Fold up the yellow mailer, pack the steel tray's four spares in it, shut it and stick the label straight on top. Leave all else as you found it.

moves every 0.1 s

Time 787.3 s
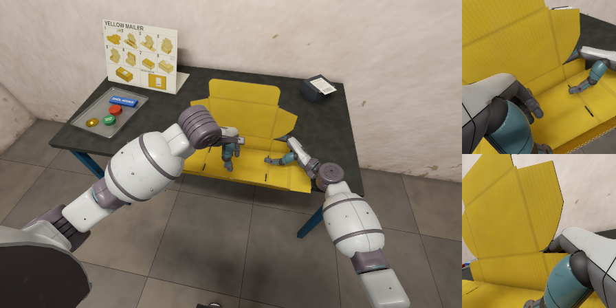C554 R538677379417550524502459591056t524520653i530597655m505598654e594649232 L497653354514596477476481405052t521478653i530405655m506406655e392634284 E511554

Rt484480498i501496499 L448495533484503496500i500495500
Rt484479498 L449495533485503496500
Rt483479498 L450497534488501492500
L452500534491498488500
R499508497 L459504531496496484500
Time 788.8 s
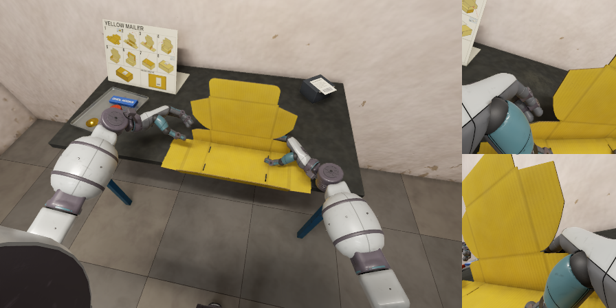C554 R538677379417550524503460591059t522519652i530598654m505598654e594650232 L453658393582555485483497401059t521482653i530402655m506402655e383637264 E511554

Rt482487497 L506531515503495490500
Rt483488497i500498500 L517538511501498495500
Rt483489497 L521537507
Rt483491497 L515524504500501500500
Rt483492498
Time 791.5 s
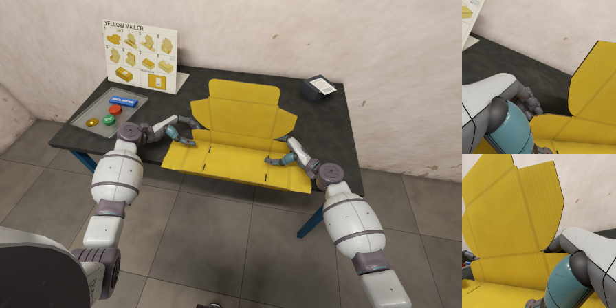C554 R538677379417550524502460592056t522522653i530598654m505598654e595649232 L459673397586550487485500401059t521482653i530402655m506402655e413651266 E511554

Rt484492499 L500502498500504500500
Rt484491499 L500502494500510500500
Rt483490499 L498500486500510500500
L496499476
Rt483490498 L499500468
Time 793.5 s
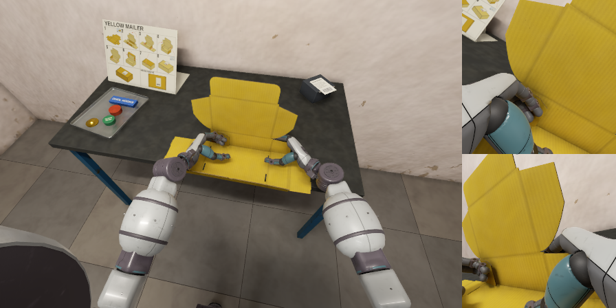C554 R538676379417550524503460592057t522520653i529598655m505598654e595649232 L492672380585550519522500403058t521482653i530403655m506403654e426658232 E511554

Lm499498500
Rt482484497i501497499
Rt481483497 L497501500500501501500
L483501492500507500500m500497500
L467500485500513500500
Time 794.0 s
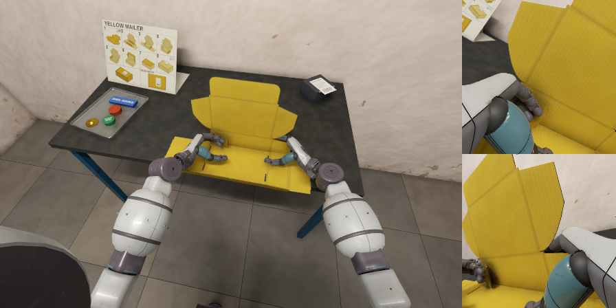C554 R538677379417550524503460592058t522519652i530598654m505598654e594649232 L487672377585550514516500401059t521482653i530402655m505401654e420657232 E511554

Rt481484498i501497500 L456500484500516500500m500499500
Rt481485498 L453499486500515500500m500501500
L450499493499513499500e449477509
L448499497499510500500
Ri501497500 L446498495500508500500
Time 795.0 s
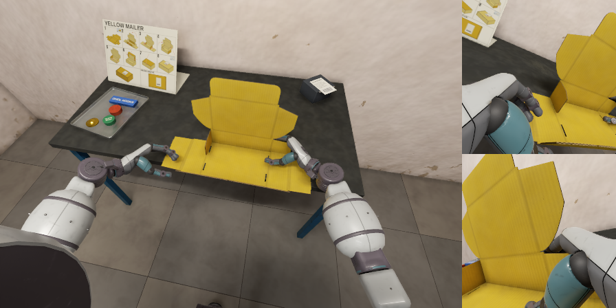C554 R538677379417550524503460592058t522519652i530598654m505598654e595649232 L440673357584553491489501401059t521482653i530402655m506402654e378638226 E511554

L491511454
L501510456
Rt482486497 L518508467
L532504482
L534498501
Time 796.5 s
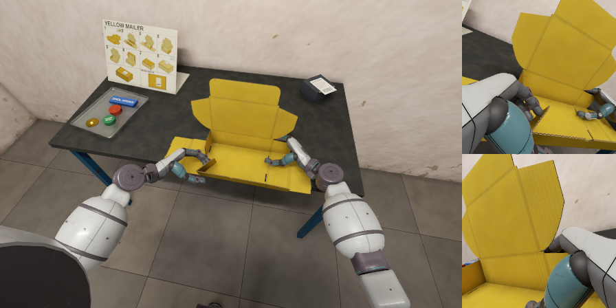C554 R538677379417550524502460592058t522520651i530599655m505598654e594649231 L474669350584553490488500401060t521482653i530401654m506402654e387644223 E511554

L522507478e510503480
Rt484494499 L512505486
Rt484493499i500496499 L504502496i500501500
hold
Rt484492499i500496499
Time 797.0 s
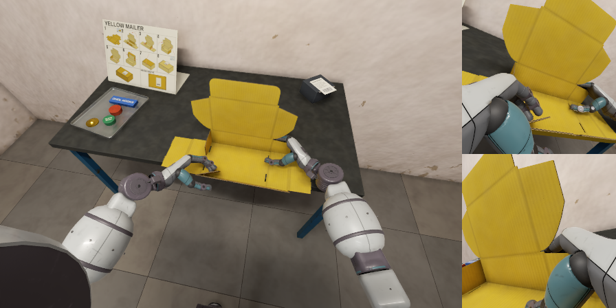C554 R538677379417550524502460592057t522521652i530599655m505598654e595649232 L479671345584553490488500401060t521482653i530402654m506401654e390645218 E511554

Le503502499
Le515508495
Le528513492
Rt484491499 Lm500501500e534514491
Ri500495499 Le536513492
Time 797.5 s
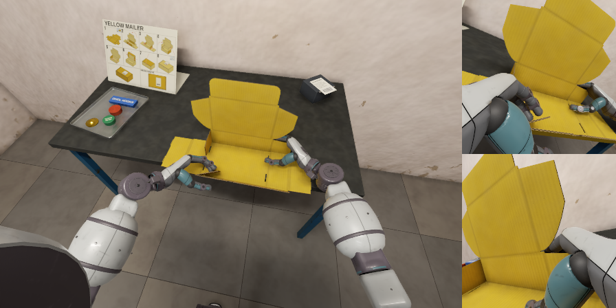C554 R538677379417550524502460592057t522521652i530599655m505598654e595649232 L479671345584553490488500401059t521482653i530402654m506401654e400649215 E511554

Lm501501500e537512493
Rt484490499 Le537512495
Rt484490500 Le537511496
Lm500501500e538510497
Rt483489500 L500500501e538508499
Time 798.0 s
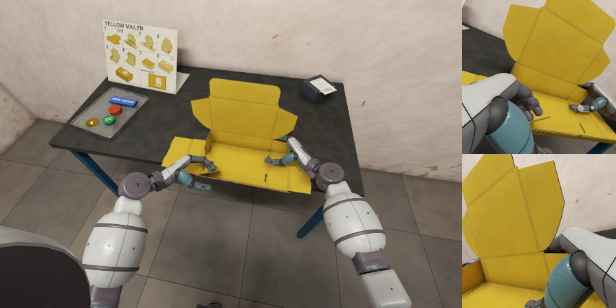C554 R538677379417550524502460592056t522521653i530598654m505598654e595649232 L479671345584553490488500401059t521482653i530402654m506402654e419655212 E511554

Rt483489499 Le536507501
Ri501495500 Lm499502500e524504501
Rt483488498
hold
Rt482487498i500496500 Lm500501500
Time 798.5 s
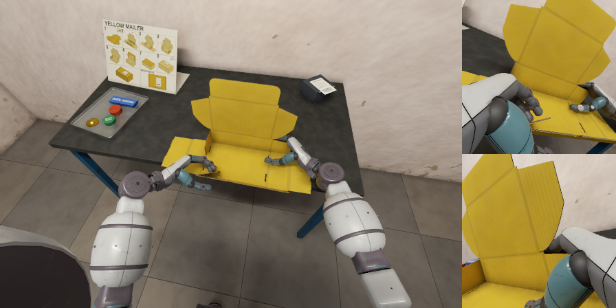C554 R538677379417550524502460592056t522521653i530597654m505598654e595649232 L479671345584553490488500401059t521482653i530402654m506403655e430657212 E511554

L500501501
Rt482486498
L493501504500499500500t500503500i500497500m500497500e489499501
L477503509500497499500t500507500i500494500m500493500e466495502
Rt482485497 L463504512499496497500t500510500i500491500m500488500e449490502
L458504511499495496500t500511500i499490500m500485499e458490500
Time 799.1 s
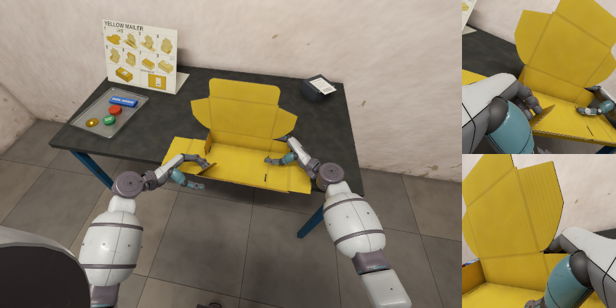C554 R538676379417550524502460592057t522521653i530598655m505598654e595649232 L470671348585552492491500400071t521487653i530396655m506396655e417654213 E511554

Rt482484497i500497500 L458505504500493496500m500491500e481492490
L461508489500490494500m500497500e489490471
L462509477500488492500i500499500m500502500e489486458
L461511472500487492500m500502500e488484453
Rt482486498 L464516477501487491500e494486461
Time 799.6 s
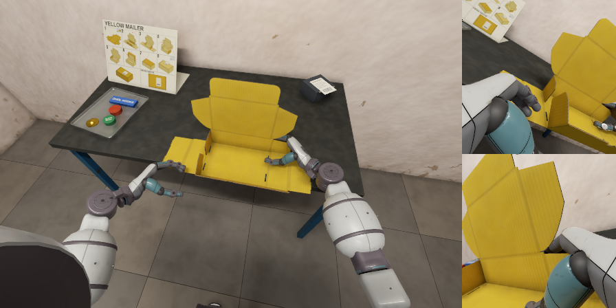C554 R538676379417550524502460591058t522519652i530597655m505598654e595649232 L449675342591542508509500400085t521495653i530389655m506388654e408648199 E511554

L470528487501488491500e501492476
Rt483486498 L477538497501489492500e500496490
L480544503501489492500e501500500
Rt483487498 L485537503501491494500e503502504
L493520502e504502503
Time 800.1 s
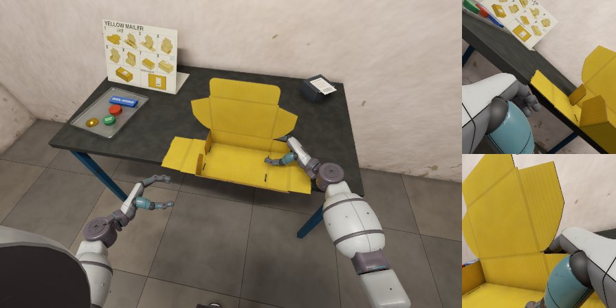C554 R538677379417550524502460592058t522519652i529597655m505598654e595649232 L437692340592528527528500404085t521495653i530389655m506389654e409646193 E511554

Ri501498499 Le500501501
Rt484488498
hold
hold
Ri501497500
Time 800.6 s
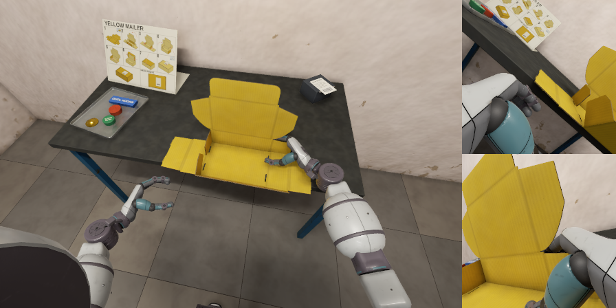C554 R538676379417550524502460592058t522520652i530598654m505598654e595649232 L436693340592528528529500404085t521495653i530389655m506389654e409646193 E511554

L500500501
hold
hold
hold
Rt484488499 L503501515500501500500
Rt484489499i500497501 L507499528
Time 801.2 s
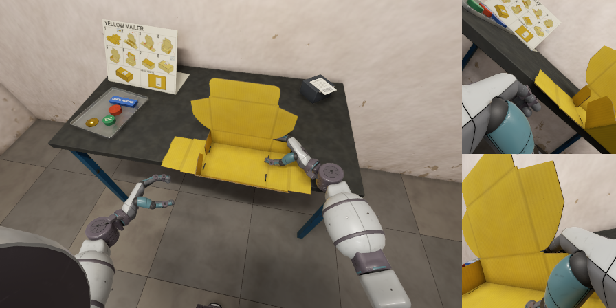C554 R538676379417550524502460592057t522520652i530598654m505598654e595649232 L436693342592528528529500404085t521495653i530389655m506389654e408647195 E511554

L507492529500501500500
L505486520499501500500
L502477511
L502472505
Ri500497499 L506472503500501501500
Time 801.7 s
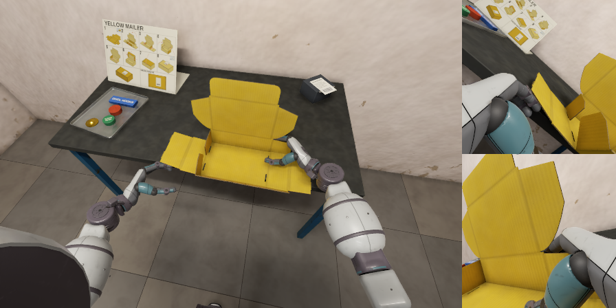C554 R538676379417550524502460591057t522520652i530598655m505598654e595649232 L439682352592528526527500404085t521495653i529390655m506389654e402647201 E511554

Rt484488498 L511473506500502501500
L516476506500502502500i501499500
Rt484487499 L521480506500502503500e481492506
L526485504499503503500e482493508
L529488504499503503500
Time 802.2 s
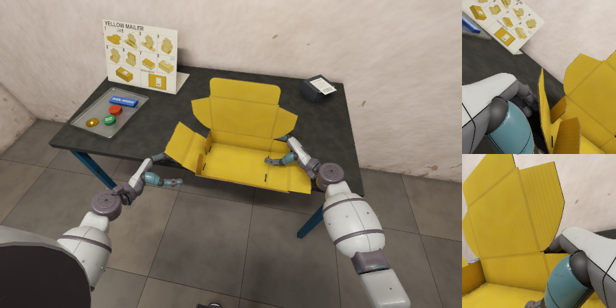C554 R538677379417550524502460591057t522520653i530598655m505598654e595649232 L449671354592532522523500403086t521495653i530388654m506389654e393643204 E511554

Rt485488499 L529493503499503503500
L529494504500502503500
Rt485487499 L528496507499502504500
L527496511499502505500i500501500
Rt485486499i500496500 L521496516501502506500
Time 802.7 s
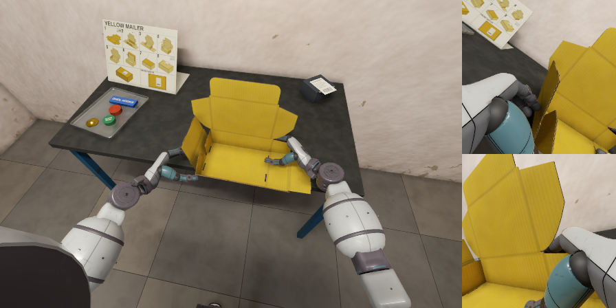C554 R538677379417550524502460592057t522520653i530598655m505598654e595649232 L463669357590539519520500402086t521495653i530388654m506389654e391644210 E511554

L516498518503502505500i500502500
Rt485485499 L512498520504503504500
L509498520504503504500
L505499513503502503500t501499500
Rt485485498 L503501505i501500501
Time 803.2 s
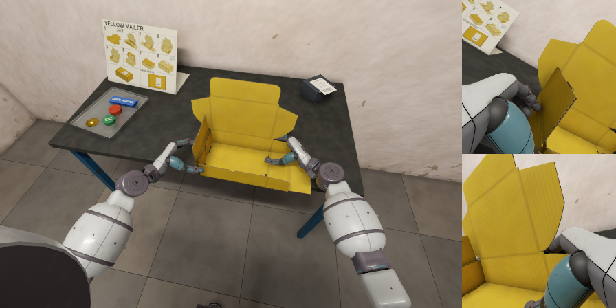C554 R538677379417550524502460592057t522520653i530598655m505598654e595649232 L468668365588544518516508402087t521496653i530390654m506389654e393646220 E511554

Rt485485498 Lt501498500
Rt485484498i501497499
hold
Lt500498500e511505497
Le525511494
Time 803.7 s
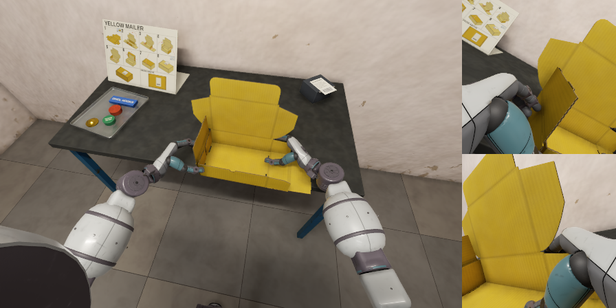C554 R538677379417550524502460592058t522520653i530598654m505598654e595649232 L468668365588544518516508402086t522496653i530389655m506389654e394647220 E511554

Li500500499e534514492
Le537514493
Ri500496500 Lt500497500e539513495
Lt500497501e540512496
L500501501e540511497
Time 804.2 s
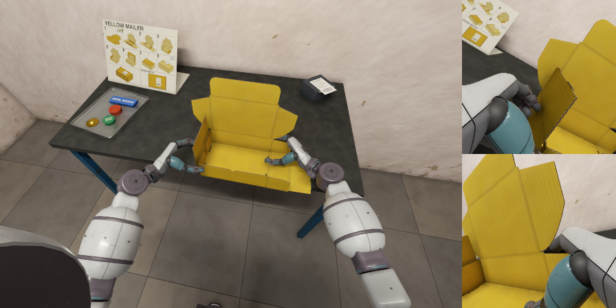C554 R538677379417550524502460592058t522520653i530598654m505598654e595649232 L468668365588544518516508402086t521495653i530389654m506389654e413654217 E511554

Rt486484498 L500501501e540510499
Le540509500
Rt486484499i500497500 Le540507502
Rt486486499 Lt500498500e540506503
Li500501501e533504503
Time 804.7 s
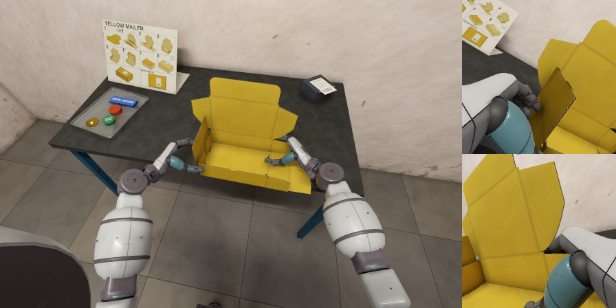C554 R538677379417550524502460591058t523519653i530598655m505598654e595649232 L468668365588544518516508402086t521495654i530389654m506389654e433658217 E511554

hold
hold
hold
Lt501500500i500499500
hold
L501500501501500500500
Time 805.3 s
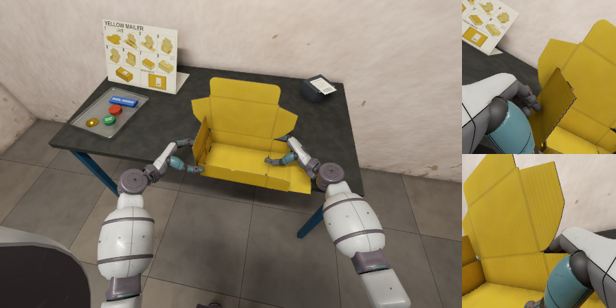C554 R538677379417550524502460591058t523520653i530598655m505598654e595649232 L468668365588544518516508402086t522495653i530389655m506389654e437658218 E511554

Rt485486498 L502496500507500500500e494499493
Ri501497500 L504491498514499499500e485497487
L504491497517500499500t500499500e478496487
Rt485487499 L503492497517501498500e479496492
Rt486488499 L501495498517502498500e484497496
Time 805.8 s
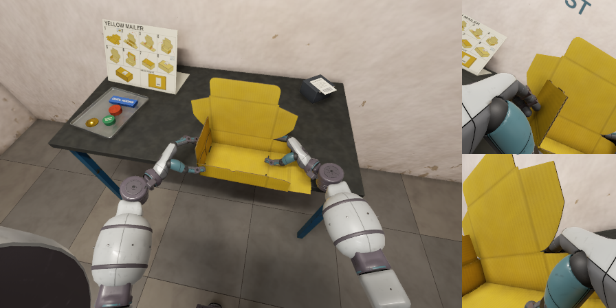C554 R538677379417550524502460591058t522519652i530598655m505598654e595649232 L469663364589537528516532407087t521496653i529388655m506389654e430657213 E511554

L501496498517503498500e490498500
L503495498515505501500e487498505
Rt485488499 L505495499513507505500e479498510
Ri500497500 L506495500511509509500e466495514
Rt485489499 L507496500508509512500e458492516
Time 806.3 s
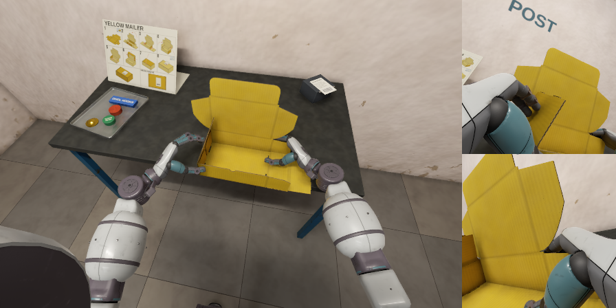C554 R538677379417550524502460591058t522520652i530598655m505598654e595649232 L471660363589538526501555416088t522496653i529387655m506389654e419655216 E511554

L508496501505508514500e457490516
Ri500497500 L509498501502507516500e460489516
Rt485488499 L510498501500506517500
L510499502499505517500
L509501501499504517500
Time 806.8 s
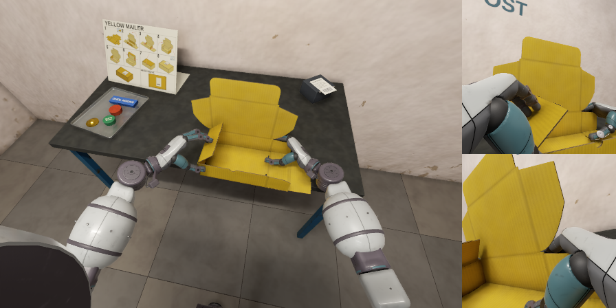C554 R538677379417550524502460591057t522520652i530598655m505598654e595649232 L475660363577561518477553419087t522496653i530388655m505389654e398649224 E511554

L508502500500502518500
Rt485487499 L508503500501500518500
Ri500497499 L508504500501499516500
L506503501500499510500
L503502501500500504500
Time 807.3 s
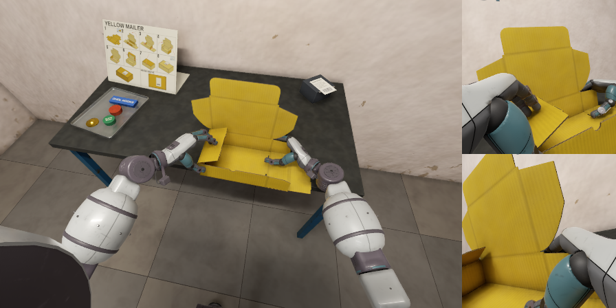C554 R538677379417550524502460591057t522520652i530598654m505598654e595649232 L477661363559578520465547419087t522496653i530388655m505389654e392647228 E511554

Rt485486499
hold
L501502502499500501500
Rt485485499 L504503502497500507500
R499508499503500498500 L506504503495499514500
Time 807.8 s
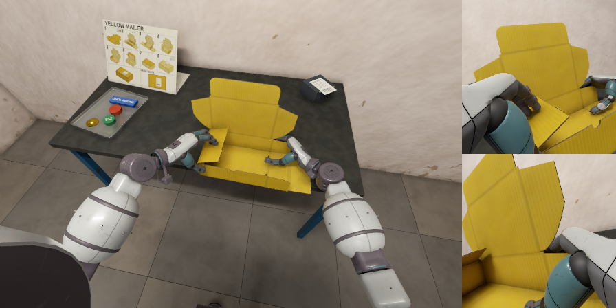C554 R538677379417550524502459591057t522520653i530598654m505598654e595649232 L477662363553582519462544419087t522496653i530388655m506389654e393647229 E511554

Ri501496500 L507505504495499517500
R499508498t485485499 L507506504494499518500
R499508498503500499500t484484499 L506506504494499518500
L506507504494499518500
L505508504493500517500
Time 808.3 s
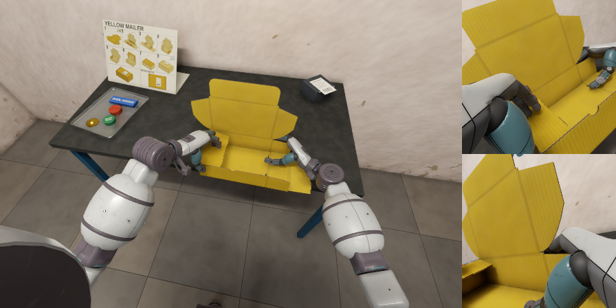C554 R538677379417550525502458591057t522520653i530598655m505598654e594650232 L479664364524596512453523415087t522496653i530388655m506389654e399650239 E511554

Rt485483498 L505508503492500517500
L505508500493501516500
Rt485482498 L504509495493503514500
Ri500497500 L503509492493504513500
L501508491494506511500e501498515
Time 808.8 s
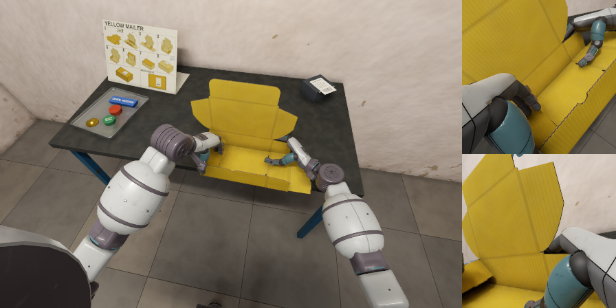C554 R538677379417550525502458591057t523520653i530598655m505598654e594650231 L480667362501600503447503415087t522495653i530388655m506387654e401649252 E511554

L497505495496510506500e492495513
L493503500498515502500
L491501504498517500500
Rt485482498 L491501505498518500500
L492501506499518500500m500503500
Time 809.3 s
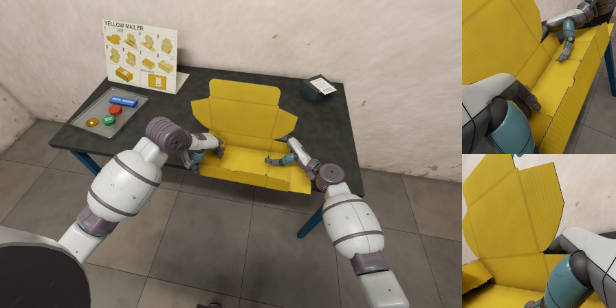C554 R538676379417550525502458591058t522520653i530597655m505598654e594650231 L476668361495600500425497435087t522495653i530388655m506387654e393644259 E511554

Rt485482498 L493501506499517499500
L496502504499510499500
hold
L500502501499500500500
Rt485483498
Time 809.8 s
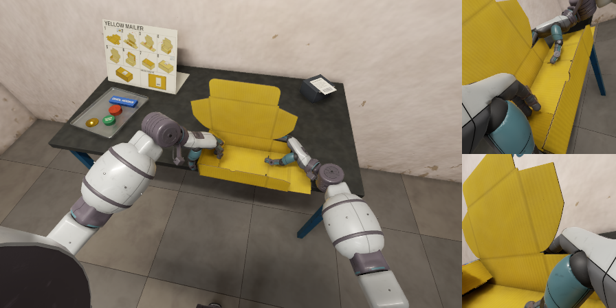C554 R538676379417550525502458591058t522519653i530597655m505598654e593650231 L475668362496600501417497445087t522495653i530388655m506388654e388640264 E511554

Ri501498500 L499501501499501500500t500497500i500502500m500503500
L497501503499507500500t500486500i500509500m500506500
Rt485484498 L495502506499514500500t501474499i500517500m500511500
L494502508499517500500t501474498i500517499m500512499
Rt486485498i500498500 L494502508499518500500t501478497i500516498m500515499
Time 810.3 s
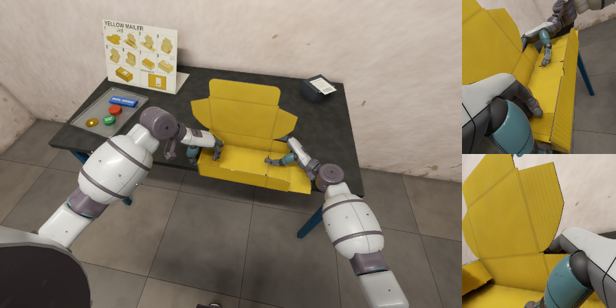C554 R538676379417550525502458591058t522519652i530598655m505598654e593650231 L473668364496600501409497459056t522475653i530403655m507393654e385637269 E511554

L495501508499518500500t501491498i500506499m499510499
Rt486486498 L496501508499518500500t500501500i500498500m499506500e500492520
Rt486488498 L496501509499518500500t499510501i500492501m499501500
Rt486489498 L497502509499518500500t499515502i500490501m500499500
R499508499 L497502510499517500500t499514501i500492500m500498500
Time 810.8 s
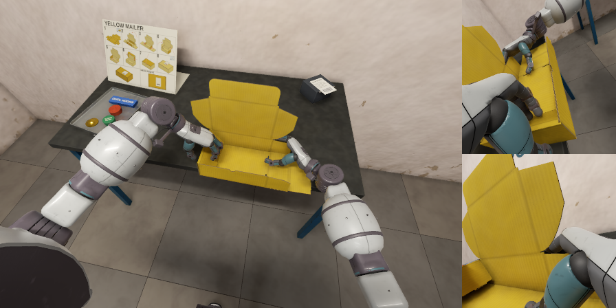C554 R538676379417549526503457590059t522519651i530598655m505598654e593650231 L471668368497600501400497495057t522478653i530401655m506398654e384632279 E511554

Rt486490498 L498502510499517500500i500495500
Rt486492499 L499502510499518501500t500504500
Rt486493499i501498499 L500503509499517501500
Rt487494499 L501503506499510500500
L501503502t500495500i500505500m500505500
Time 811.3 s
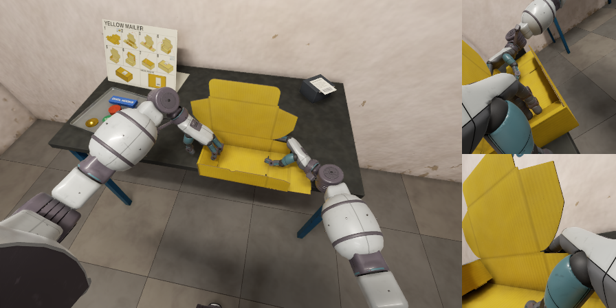C554 R538677378417550525502458591058t523520651i530599654m505598654e593650231 L471669371497600501402497520066t521484653i530398655m506397654e387628289 E511554

Rt486494499 L501503500
Ri500497500 L501503500500500501500m500505500
L501503501t500497500i500505500m500505500
Rt485493500 L502503501t500497500
Rt485494500 Lt500497500i500504500m500504500
